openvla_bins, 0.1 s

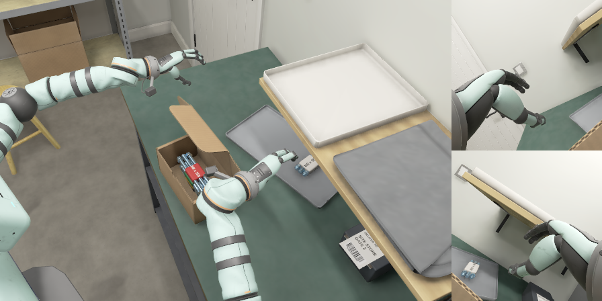R 125 36 987, 46 4 89, 69 -65 -32, 58, tips 13 4 104, 18 74 105, 3 75 105. L -89 -224 1204, 67 31 67, -56 80 20, 59, tips 13 -3 105, 18 -75 105, 3 -75 105. Base. Camera 1856, 1 -64 -77

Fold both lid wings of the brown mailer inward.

128 131 131 128 128 128 184 128 128 128 128 128 128 128 128 128 128 131 130 128 128 128 189 128 128 128 128 128 128 128 128 128 128 128 128
